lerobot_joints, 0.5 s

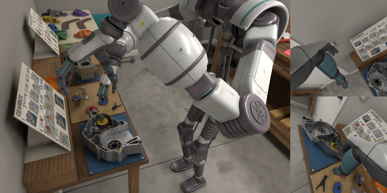R joints 57 47 -65 114 50 -63 20, 605 -92 158, 1 -6 -100, 74 67 -3, 58, tips 21 18 154, 30 96 155, 6 98 155. L joints 75 46 -36 101 54 -100 33, 729 302 521, 0 0 -100, -100 0 0, 119, tips 22 14 152, 30 -130 154, 6 -130 154. Torso joints 568. Base. Camera 773 870 895, -29 -74 -61, -94 35 3
{"right_j1.pos": 56.9, "right_j2.pos": 46.9, "right_j3.pos": -64.7, "right_j4.pos": 114.2, "right_j5.pos": 49.5, "right_j6.pos": -62.6, "right_j7.pos": 19.9, "right_grip.pos": 49, "right_thumb_x.pos": 21.5, "right_thumb_y.pos": 18.5, "right_thumb_z.pos": 153.5, "right_index_x.pos": 29.9, "right_index_y.pos": 95.7, "right_index_z.pos": 154.7, "right_middle_x.pos": 5.9, "right_middle_y.pos": 97.9, "right_middle_z.pos": 154.6, "left_j1.pos": 75.1, "left_j2.pos": 45.6, "left_j3.pos": -36.1, "left_j4.pos": 100.5, "left_j5.pos": 54.3, "left_j6.pos": -99.7, "left_j7.pos": 33.1, "left_grip.pos": 100, "left_thumb_x.pos": 21.5, "left_thumb_y.pos": 13.6, "left_thumb_z.pos": 151.9, "left_index_x.pos": 29.9, "left_index_y.pos": -129.6, "left_index_z.pos": 153.6, "left_middle_x.pos": 5.8, "left_middle_y.pos": -130.1, "left_middle_z.pos": 154.5, "t1.pos": 567.8, "forward.pos": 0.0, "left.pos": 0.0, "turn_left.pos": 0.0}

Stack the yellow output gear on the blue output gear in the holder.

{"right_j1.pos": 62.8, "right_j2.pos": 41.5, "right_j3.pos": -67.9, "right_j4.pos": 105.5, "right_j5.pos": 65.3, "right_j6.pos": -62.4, "right_j7.pos": -6.0, "right_grip.pos": 46, "right_thumb_x.pos": 21.5, "right_thumb_y.pos": 19.9, "right_thumb_z.pos": 153.6, "right_index_x.pos": 29.9, "right_index_y.pos": 95.0, "right_index_z.pos": 154.6, "right_middle_x.pos": 5.9, "right_middle_y.pos": 95.7, "right_middle_z.pos": 154.1, "left_j1.pos": 75.1, "left_j2.pos": 45.6, "left_j3.pos": -36.1, "left_j4.pos": 100.5, "left_j5.pos": 54.4, "left_j6.pos": -99.6, "left_j7.pos": 33.0, "left_grip.pos": 100, "left_thumb_x.pos": 21.5, "left_thumb_y.pos": 13.6, "left_thumb_z.pos": 151.9, "left_index_x.pos": 29.9, "left_index_y.pos": -129.6, "left_index_z.pos": 153.6, "left_middle_x.pos": 5.8, "left_middle_y.pos": -130.1, "left_middle_z.pos": 154.5, "t1.pos": 567.8, "forward.pos": 0.1, "left.pos": -0.1, "turn_left.pos": 0.0}
